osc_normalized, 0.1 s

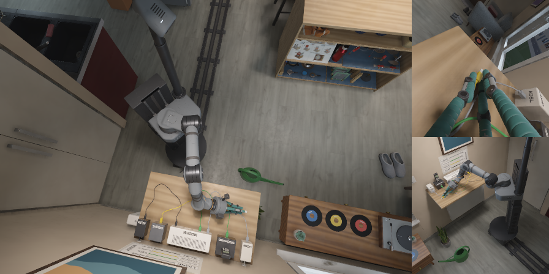R 743 -25 21, 70 51 -50, 40 30 87, 18. Base. Camera 567 -62 1368, -23 13 -96, 66 75 -6

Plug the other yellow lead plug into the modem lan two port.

[-0.008, 0.007, 0.025, 0.000, 0.000, 0.000, 1.00, 0.000, 0.000, 0.000]
